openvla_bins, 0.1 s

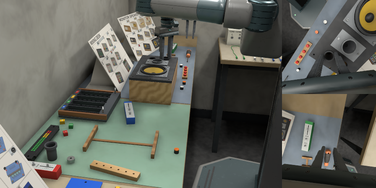R 343 -401 2193, -1 91 42, 98 9 -16, 32. L 133 -202 1703, -1 91 42, -82 23 -52, 41. Base. Camera 1451, 1 -91 -42

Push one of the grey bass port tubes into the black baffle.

128 128 128 128 128 128 62 128 128 128 128 129 128 112 128 128 128
